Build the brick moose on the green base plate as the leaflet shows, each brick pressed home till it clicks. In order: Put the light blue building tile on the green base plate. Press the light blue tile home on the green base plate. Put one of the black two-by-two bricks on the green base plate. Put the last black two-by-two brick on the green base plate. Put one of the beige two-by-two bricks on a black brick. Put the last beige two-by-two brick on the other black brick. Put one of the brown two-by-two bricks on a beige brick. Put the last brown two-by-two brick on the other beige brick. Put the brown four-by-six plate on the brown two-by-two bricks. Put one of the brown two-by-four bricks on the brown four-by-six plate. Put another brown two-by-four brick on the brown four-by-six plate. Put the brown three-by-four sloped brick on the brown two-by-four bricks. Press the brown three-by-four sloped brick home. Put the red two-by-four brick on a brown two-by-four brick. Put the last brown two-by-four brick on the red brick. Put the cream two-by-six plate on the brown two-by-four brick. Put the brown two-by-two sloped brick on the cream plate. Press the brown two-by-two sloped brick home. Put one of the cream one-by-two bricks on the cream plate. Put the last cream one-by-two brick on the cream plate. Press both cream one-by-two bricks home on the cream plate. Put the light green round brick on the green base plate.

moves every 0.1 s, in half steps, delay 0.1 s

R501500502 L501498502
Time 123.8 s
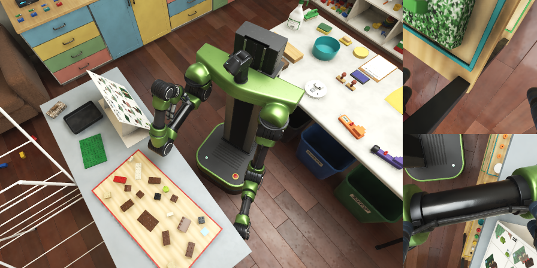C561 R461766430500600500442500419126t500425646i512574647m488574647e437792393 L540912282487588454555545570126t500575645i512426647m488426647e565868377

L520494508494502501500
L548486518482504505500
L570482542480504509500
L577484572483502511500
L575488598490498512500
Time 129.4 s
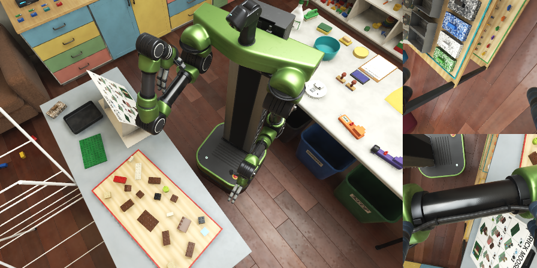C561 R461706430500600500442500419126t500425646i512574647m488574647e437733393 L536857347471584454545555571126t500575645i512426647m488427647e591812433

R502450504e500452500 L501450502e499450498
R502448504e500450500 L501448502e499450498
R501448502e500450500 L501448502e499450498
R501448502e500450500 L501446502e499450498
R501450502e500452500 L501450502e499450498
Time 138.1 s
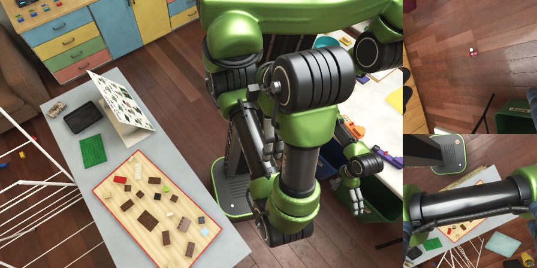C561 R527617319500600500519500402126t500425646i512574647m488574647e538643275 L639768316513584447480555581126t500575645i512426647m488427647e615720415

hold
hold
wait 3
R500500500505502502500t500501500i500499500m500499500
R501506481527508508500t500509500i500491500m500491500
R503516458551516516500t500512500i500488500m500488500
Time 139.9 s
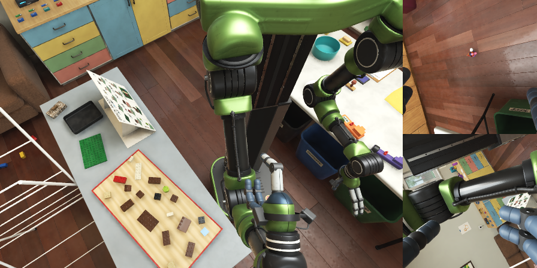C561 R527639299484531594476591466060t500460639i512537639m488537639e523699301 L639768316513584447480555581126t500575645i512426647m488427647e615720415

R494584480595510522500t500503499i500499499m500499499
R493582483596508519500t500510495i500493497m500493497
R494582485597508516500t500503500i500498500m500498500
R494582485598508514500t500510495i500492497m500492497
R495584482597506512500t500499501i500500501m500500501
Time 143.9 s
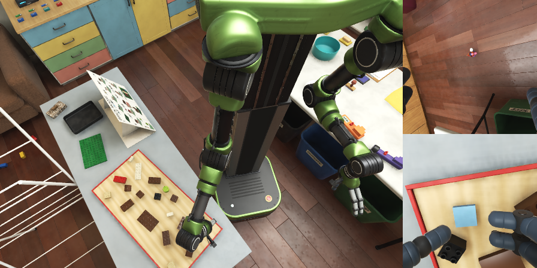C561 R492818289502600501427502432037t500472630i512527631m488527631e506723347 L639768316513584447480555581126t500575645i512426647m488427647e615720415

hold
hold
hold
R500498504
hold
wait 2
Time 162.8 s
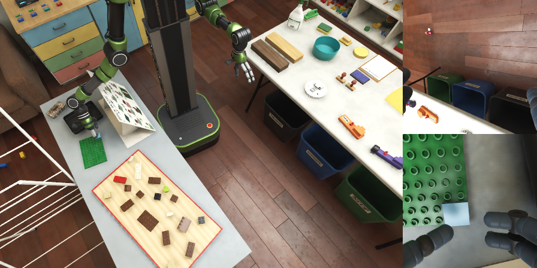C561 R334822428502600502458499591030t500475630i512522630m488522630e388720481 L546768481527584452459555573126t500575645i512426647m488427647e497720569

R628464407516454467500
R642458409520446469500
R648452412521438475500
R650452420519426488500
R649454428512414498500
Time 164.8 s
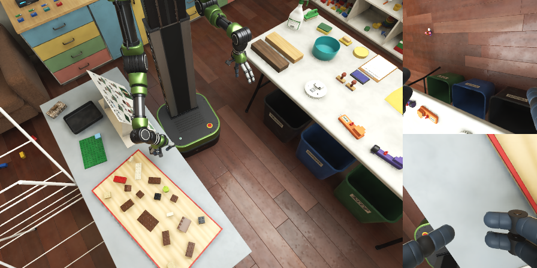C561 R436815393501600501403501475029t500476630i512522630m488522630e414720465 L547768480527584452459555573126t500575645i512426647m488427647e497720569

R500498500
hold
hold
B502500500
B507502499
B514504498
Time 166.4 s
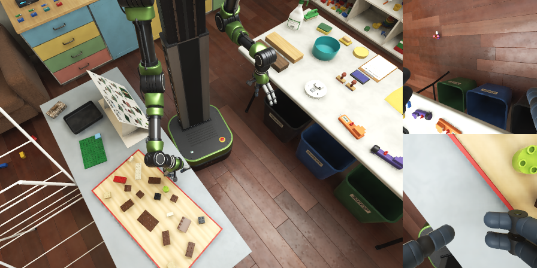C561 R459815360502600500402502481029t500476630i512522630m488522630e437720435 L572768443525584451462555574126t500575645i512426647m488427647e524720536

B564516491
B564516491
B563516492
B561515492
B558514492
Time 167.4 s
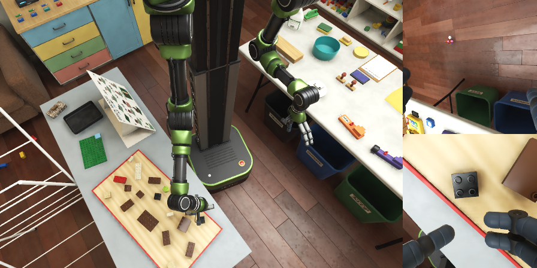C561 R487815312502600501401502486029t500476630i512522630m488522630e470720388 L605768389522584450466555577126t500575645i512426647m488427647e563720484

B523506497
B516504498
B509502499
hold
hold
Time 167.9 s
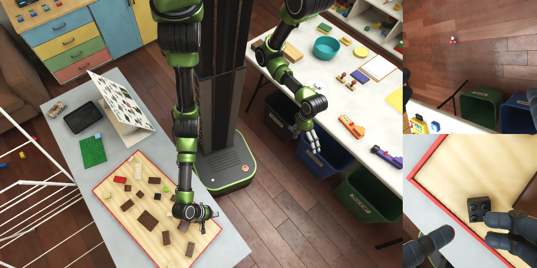C561 R491815305502600501401502487029t500476630i512522630m488522630e476720379 L610768380522584450467555577126t500575645i512426647m488427647e569720475

hold
hold
hold
hold
L501502502
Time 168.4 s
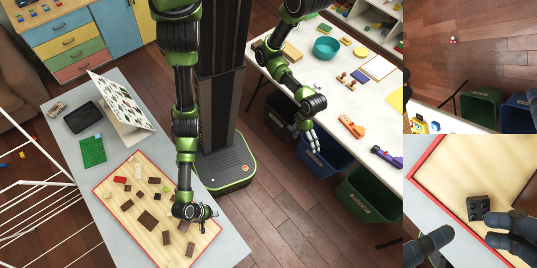C561 R491815305502600500401502487029t500476630i512522630m488522630e476720379 L610768381522584450467555577126t500575645i512426647m488427647e570720474

L500504504
Re500514509 L498510505e500510500
Re499524512 L499516503e500520500
R499498503e501534515 L499524503e502528499
Re501536515 L500528500e501532497
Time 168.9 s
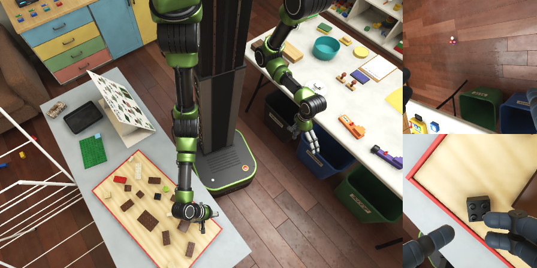C561 R491815305502600500401502487029t500476630i512522630m488522630e476721380 L610770381522584450467555577126t500575645i512426647m488427647e570721474

Re500540518 L501534502e502536499
Re500546518 L501538502e500542500
Re501552520 L499544503e500546500
R499496503e500554518 L499548503e500550500
Re501556515 L499550503e500552500
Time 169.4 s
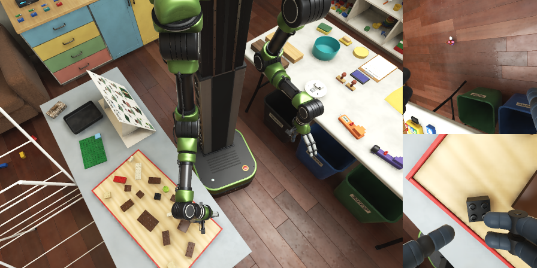C561 R491815305502600500401502487029t500476630i512522630m488522630e477730384 L610778381522584450467555577126t500575645i512426647m488427647e570729474

Re500556513 L501552502e500552500
Re502556512 L501554502e500552500
Re501554511 L501556502e500552500
Re500554509 L499556503e500552500
R501500502e501554506 L499554503e500552500
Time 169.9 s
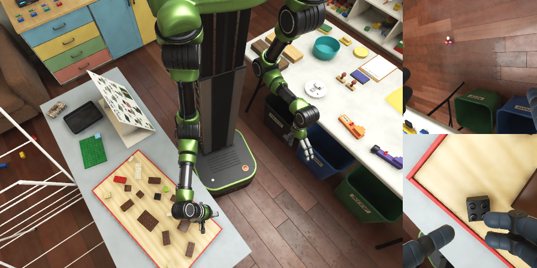C561 R491815305502600500401502487029t500476630i512522630m488522630e477742387 L610790381522584450467555577126t500575645i512426647m488427647e570740474

Re500554504 L499552503e500554500
Re500554504 L501550502e501554497
Re499554503 L501546502e501554497
Re501550502 L500542500e501552497
Re500544500 L498538501e502544499
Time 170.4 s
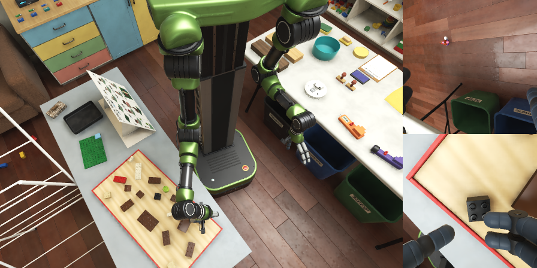C561 R491815305502600500401502487029t500476630i512522630m488522630e477754389 L610801381522584450467555577126t500575645i512426647m488427647e570751474

Re499536498 L499532503e500536500
R499500503e499528498 L499526503e500528500
Re499520498 L501522502e500522500
L501516502e500516500
hold
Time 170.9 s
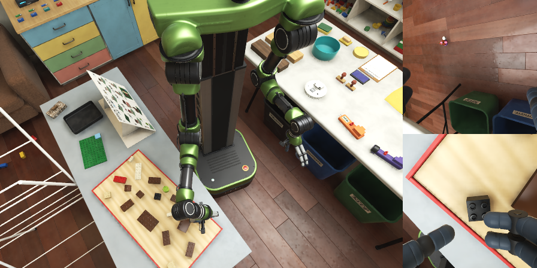C561 R491815305502600500401502487029t500476630i512522630m488522630e477761389 L610807381522584450467555577126t500575645i512426647m488427647e570759474

hold
hold
R487518498500496500500
R478538496500494500500
R478546496
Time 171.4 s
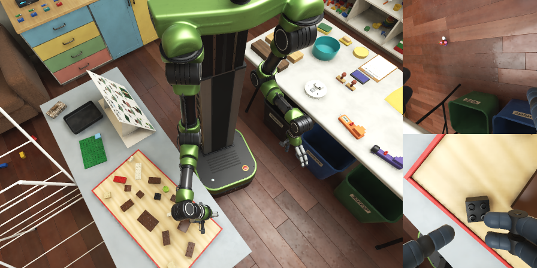C561 R490816305502600501401502486029t500476630i512522630m488522630e477762389 L610808381522584450467555577126t500575645i512426647m488427647e570760474

R486540499
R494526501
R499516503
R501508502
R501504502
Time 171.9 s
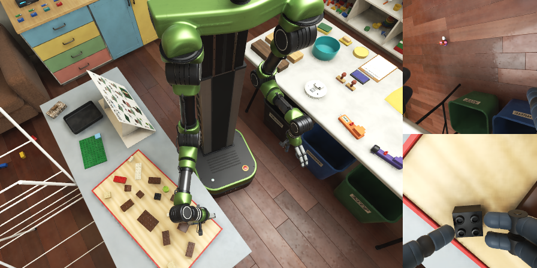C561 R488824304502600501401502484029t500476630i512522630m488522630e476762387 L610808381522584450467555577126t500575645i512426647m488427647e570760474

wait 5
R499498503
hold
hold
Rt500505500i500495500m500495500
R499498503
Rt500505500
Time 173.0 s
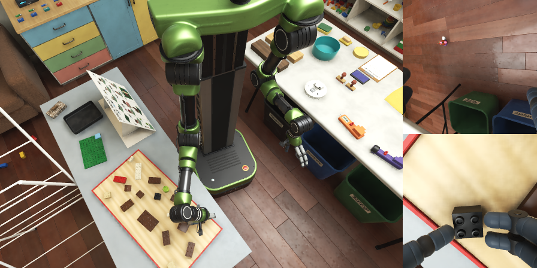C561 R488824304502600501401502484027t500477630i512521630m488521630e476762387 L610808381522584450467555577126t500575645i512426647m488427647e570760474

Rt500505500i500495500m500495500
Rt500505500i500495500m500496500
Rt500505500m500496500
Rt500503500i500495500m500500501
Rt500508495i500495497m500495497
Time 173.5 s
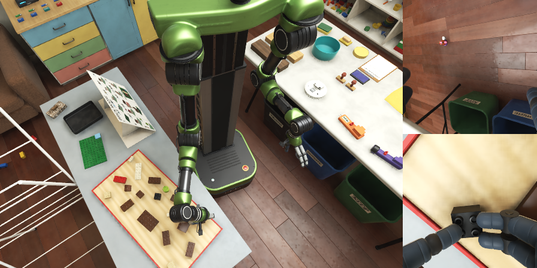C561 R488824305502600501401502484014t500484630i512515631m488515631e476762387 L610808381522584450467555577126t500575645i512426647m488427647e570760474

R498494501t500515489i500489494m500489494
R499484503t500521483i500484490m500484490
R489464508498498501500
R467442520498494501500i500483490m500483490
R433434524494492501500
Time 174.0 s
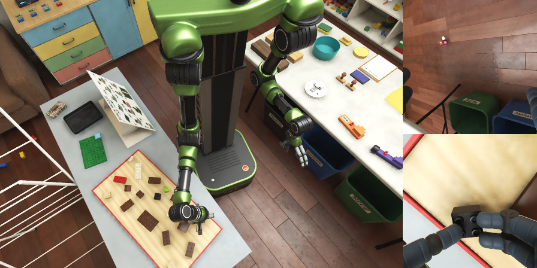C561 R487820305502600500401502484014t500484630i512515631m488516631e476762388 L610808381522584450467555577126t500575645i512426647m488427647e570760474

R397438516483490502500
R369452501472488506500
R354466489464486512500
R348478483463482520500
R345486485465480528500
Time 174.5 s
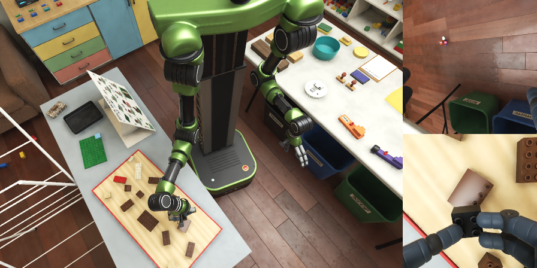C561 R463809306499599483403495476014t500484630i512515631m488516631e473763392 L610808381522584450467555577126t500575645i512426647m488427647e570760474

R343490490469474535500
R343494502474468541500
R342494514481462546500
R344496526490458550500
R347498540500452552500
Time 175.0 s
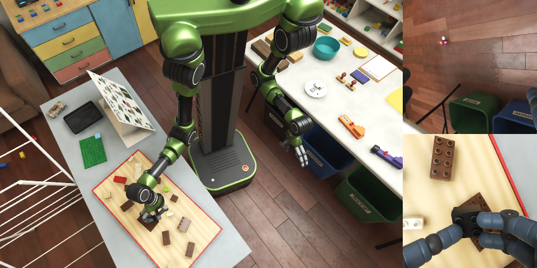C561 R429808304481590461416465460014t500484630i512515631m488516631e469763393 L610808381522584450467555577126t500575645i512426647m488427647e570760474

R352498554511446551500
R358498569520442546500
R365498583531440542500
R375500598538440534500
R384502609546442528500
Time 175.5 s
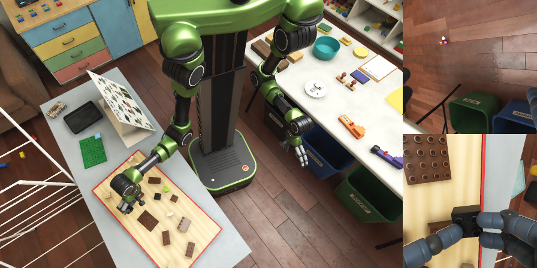C561 R401807315469585459449448431014t500484630i512515631m488516631e464762392 L610808381522584450467555577126t500575645i512426647m488427647e570760474

R394500620550444517500
R405500628553450506500
R416502635554454494500
R426502641551460484500
R433504647547466473500
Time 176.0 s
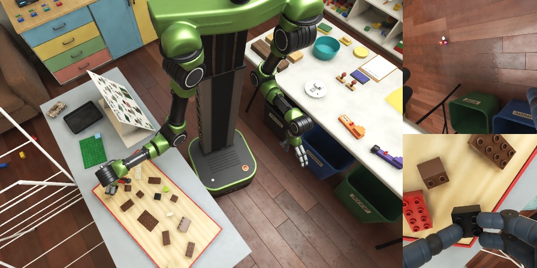C561 R377808343475595480490477403014t500484630i512515631m488516631e457761392 L610808381522584450467555577126t500575645i512426647m488427647e570760474

R439504650542470464500
R430508641533470464500
R408510621523464474500
R385516599511458487500
R369520585505454497500
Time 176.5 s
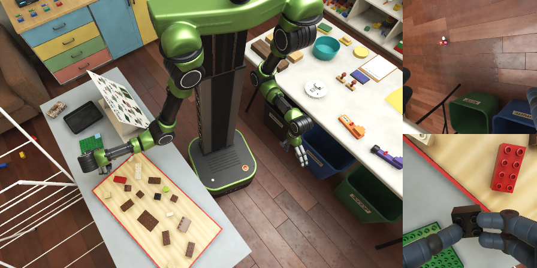C561 R362810372499600500512500401014t500484630i512515631m488516631e444757392 L610808381522584450467555577126t500575645i512426647m488427647e570760474

R370524576503458501500
R380526568501464502500
R402528554501472502500
R428530540
R456526523
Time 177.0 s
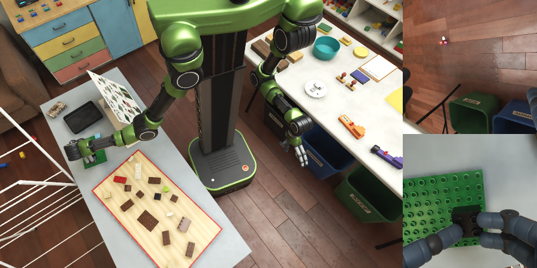C561 R337816387501600502538501407014t500484630i512515631m488516631e427748394 L610808381522584450467555577126t500575645i512426647m488427647e570760474

R479522511500496504500
R493518504
R500514500
R502512499
hold
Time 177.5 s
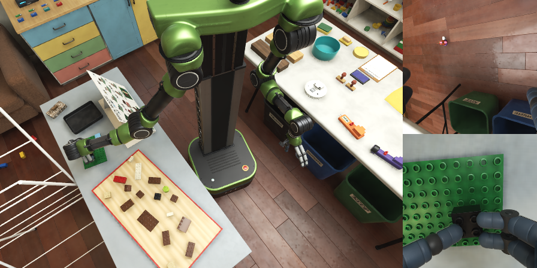C561 R333821389499600502540502408014t500484630i512515631m488516631e422745394 L610808381522584450467555577126t500575645i512426647m488427647e570760474

R500504500
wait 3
R503498501
hold
R506500503500502500500
R511500508500506500500
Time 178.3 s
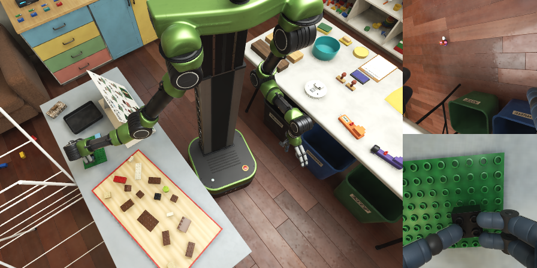C561 R333822389499600502540502408014t500484630i512515631m488516631e421744394 L610808381522584450467555577126t500575645i512426647m488427647e570760474

R515500510500508500500t500521485i500482489
hold
hold
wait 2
R501502502
R501504502
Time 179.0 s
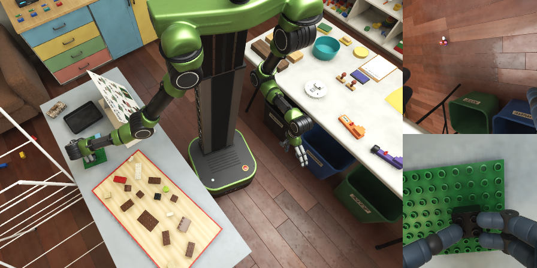C561 R335822391499600502537502407014t500484630i512515631m488516631e423746394 L610808381522584450467555577126t500575645i512426647m488427647e570760474

R501508502
R501510502
R503512501
R503512501
R503516501
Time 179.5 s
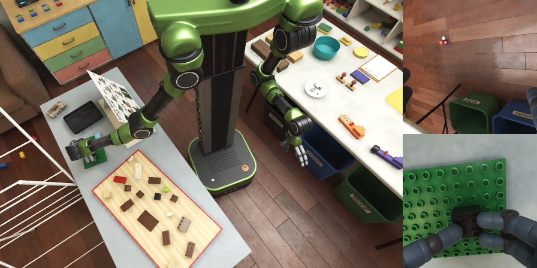C561 R335823391499600502537502407014t500484630i512515631m488516631e422745394 L610808381522584450467555577126t500575645i512426647m488427647e570760474

R504520500
hold
hold
hold
R503506501t500511493i500491495m500491496
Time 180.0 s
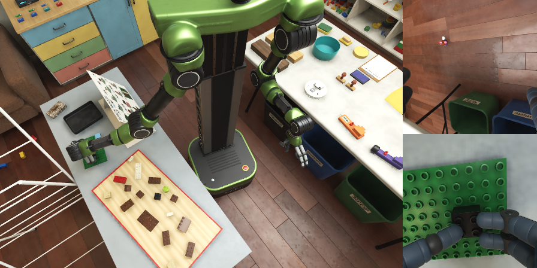C561 R335824391498600502536502407014t500484630i512515630m488516630e421744394 L610808381522584450467555577126t500575645i512426647m488427647e570760474

R503498501t500501500i500499500m500499500
Rt500498500i500501500m500501500
Rt500497500i500503500m500503500
Rt500496500i500504500m500504500
Rt500497500m500503500
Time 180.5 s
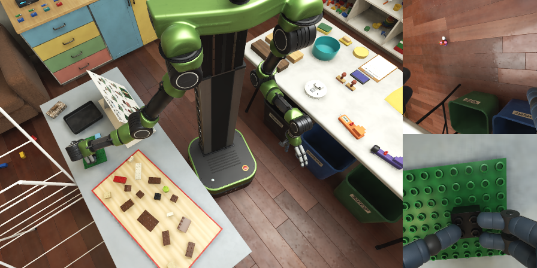C561 R335824390499600502537502407017t500482630i512516631m488517630e422745394 L609808381522584450467555577126t500575645i512426647m488427647e570760474

R503496501
R501496502
R501494502
R501492502
R501482502
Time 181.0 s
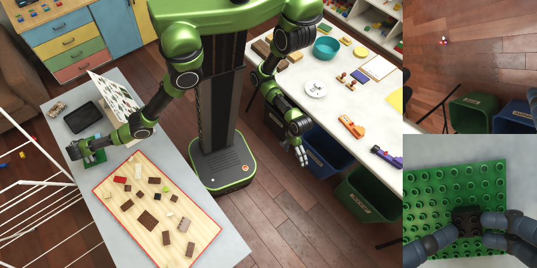C561 R335824391499600502537502407022t500480630i512519631m488519631e422745394 L610808381522584450467555577126t500575645i512426647m488427647e570760474

R501472502
R514458493
R536446479500494500500
R570444461500486500500
R602448444500474500500
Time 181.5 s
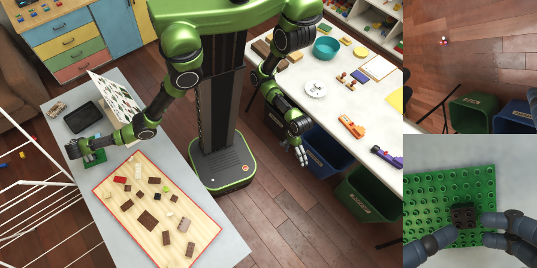C561 R338816389499600502538502408022t500480630i512519631m488519631e426748395 L610808381522584450467555577126t500575645i512426647m488427647e570760474

R624460430500466500500
R634470424500460500500
R638478422499456498500
R638484422501454497500
R638488422501454497500
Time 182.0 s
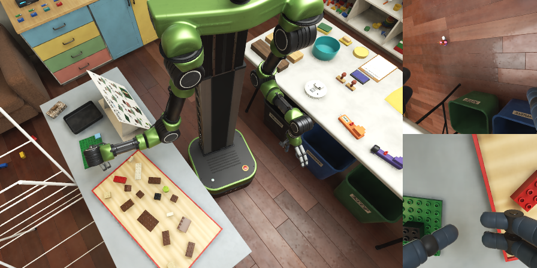C561 R363809374498600501561502421022t500480630i512519631m488519631e450760396 L610808381522584450467555577126t500575645i512426647m488427647e570760474

R638492422499454498500
R638494422499452498500
R638496422499452498500
R639500422499452498500
R639504422499454498500
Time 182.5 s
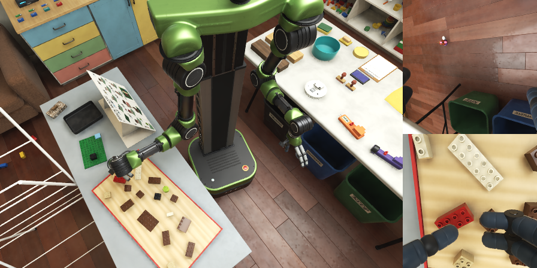C561 R392807357498600502584503446022t500480630i512519631m488519631e470764402 L610808381522584450467555577126t500575645i512426647m488427647e570760474

R637508421499454498500
R635512422499456498500
R628518425499460498500
R617524434499466498500
R594528446499474498500
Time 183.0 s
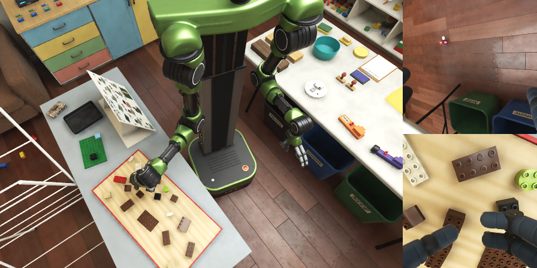C561 R418809342497600501596503472022t500480630i512519631m488519631e479765410 L610808381522584450467555577126t500575645i512426647m488427647e570760474

R568532462
R541528478499492498500
R519518490
hold
hold
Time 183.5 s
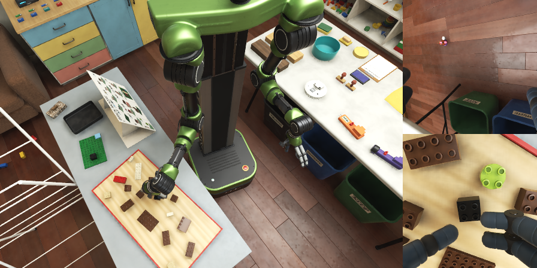C561 R432815333498600501599503484022t500480630i512519631m488519631e479765411 L610808381522584450467555577126t500575645i512426647m488427647e570760474

hold
hold
R500518504498498501500
R500536504498496501500
R500546504
R499538503
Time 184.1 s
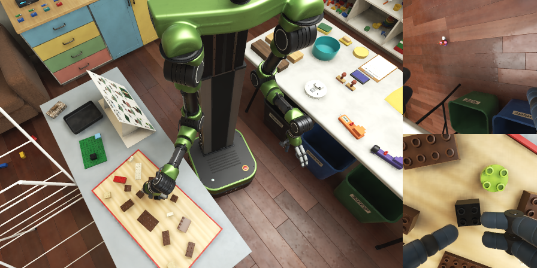C561 R432819334498600500599503485022t500480630i512519631m488519631e479765412 L610808381522584450467555577126t500575645i512426647m488427647e570760474

R501526502
R501518502
hold
hold
hold
